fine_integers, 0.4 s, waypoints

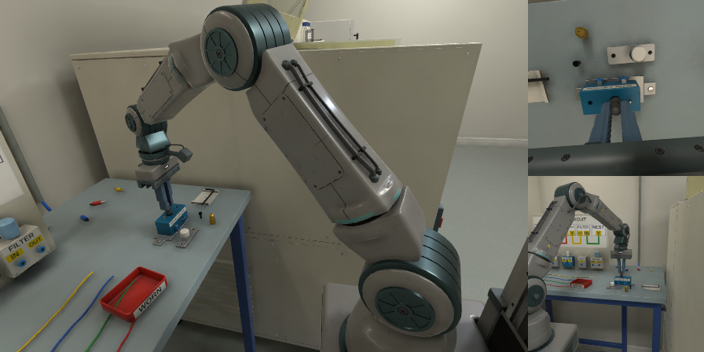R 575 -242 81, 1 0 -100, 5 100 0, 12. Base. Camera 184 312 453, 20 -87 -44, -98 -20 -5
57519,-24238,8074,844,31352,7,1170,0,0,0

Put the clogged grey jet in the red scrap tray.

56815,-18222,11031,841,31350,12,0,-12,0,2
